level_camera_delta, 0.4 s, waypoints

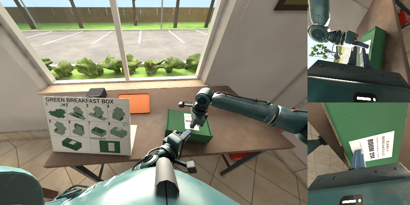R 215 478 340, 0 100 1, 17 -1 99, 0. L 146 397 237, 71 20 67, -4 97 -25, 12. Base. Head 5 42. Camera 569, 0 67 74, 100 0 0

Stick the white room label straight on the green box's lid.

R500490500499500500500 L500501501500500500500 B500500500
